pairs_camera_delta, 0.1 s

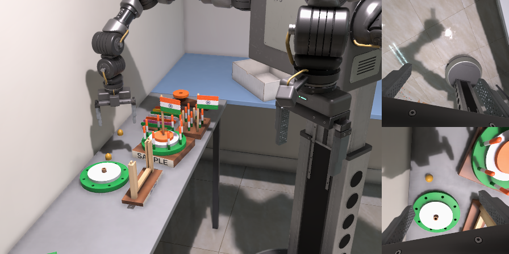R -264 -22 1618, 2 88 47, 99 -9 13, 110. L 196 42 764, 2 88 47, -56 -38 73, 110. Base. Camera 908, -2 -88 -47

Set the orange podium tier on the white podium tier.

R: position x=+15 y=-23 z=+51 rotation rx=+0.3 ry=+0.9 rz=+0.5 | L: position x=+0 y=+1 z=+0 | base forward=+0 left=+0 turn_left=+0.0
